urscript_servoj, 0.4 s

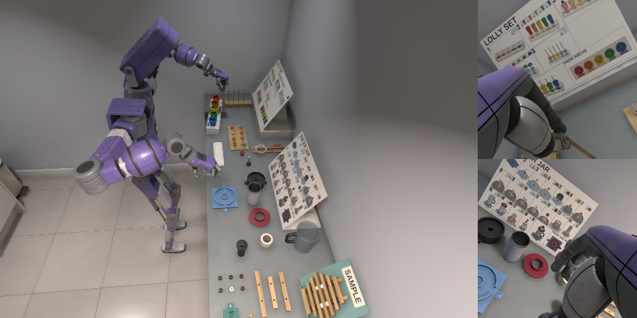R joints 92 111 -69 133 -93 66 -154, 292 -391 1192, 0 1 -100, 100 0 0, 56, tips 15 11 124, 24 82 125, 6 82 126, -10 40 66. L joints 73 90 -71 122 56 -57 51, 409 385 1104, 7 2 -100, -98 -16 -8, 0, tips 15 -35 125, 17 -52 126, 6 -44 72, -10 -40 64. Torso joints 541. Base. Camera 310 -1147 2070, 10 69 -72, 99 -10 4
servoj([1.6017, 1.9423, -1.2127, 2.3285, -1.6193, 1.1520, -2.6938]) # right
rq_move(107) # right
set_thumb([0.015, 0.011, 0.124]) # right
set_index([0.024, 0.082, 0.125]) # right
set_middle([0.006, 0.082, 0.126]) # right
set_ring([-0.010, 0.040, 0.066]) # right
servoj([1.2784, 1.5783, -1.2357, 2.1294, 0.9804, -0.9955, 0.8948]) # left
rq_move(255) # left
set_thumb([0.015, -0.035, 0.125]) # left
set_index([0.017, -0.052, 0.126]) # left
set_middle([0.006, -0.044, 0.072]) # left
set_ring([-0.010, -0.040, 0.064]) # left
set_torso([0.541])
set_base([0.000, 0.000, 0.0000])

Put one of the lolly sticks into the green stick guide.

servoj([1.6015, 1.9413, -1.2121, 2.3288, -1.6203, 1.1526, -2.6926]) # right
set_ring([-0.010, 0.040, 0.065]) # right
servoj([1.2698, 1.7131, -1.2202, 2.3450, 1.0516, -0.9499, 0.8457]) # left
set_thumb([0.015, -0.039, 0.124]) # left
set_index([0.017, -0.052, 0.125]) # left
